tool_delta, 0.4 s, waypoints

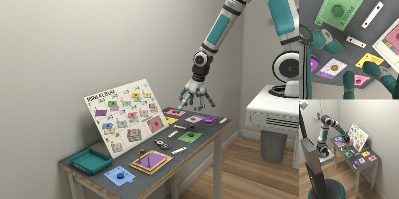R 179 393 1110, -21 97 15, -49 -24 84, 41, tips 0 -29 133, 113 -36 129, 17 23 132, -17 23 132, -113 -36 129. Base. Camera 1339, -2 29 96, 100 7 0

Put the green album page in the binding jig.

R493484564500500500499t500500500i500501500m500500500r500500500l500501500
